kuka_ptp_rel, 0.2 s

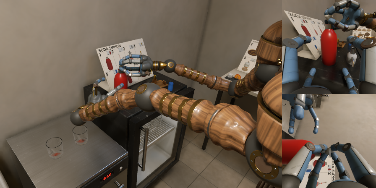R joints 83 51 -85 109 88 -20 13, 808 -345 227, 87 50 -2, 37 -61 70, 22, tips 0 -21 179, 20 0 179, 1 20 179, -21 1 179. L joints -34 79 129 45 -26 -97 10, 813 -244 91, 0 -100 0, -71 0 71, 157, tips 0 89 179, 88 0 179, 0 -88 179, -88 0 179. Torso joints 333. Base. Camera 213 626 724, 37 -77 -52, -89 -46 6

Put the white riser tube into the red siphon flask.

R: PTP_REL {A1 -0.08, A2 0.18, A3 0.15, A4 0.13, A5 -0.38, A6 -0.05, A7 0.62}
R: GRIP(24.4)
R: SET_thumb({thumb_x 0.0, thumb_y -2.7, thumb_z -0.1})
R: SET_index({index_x 2.2, index_y -0.1, index_z -0.1})
R: SET_middle({middle_x -0.4, middle_y 2.3, middle_z 0.0})
R: SET_ring({ring_x -2.7, ring_y 0.0, ring_z -0.1})
L: GRIP(157.1)
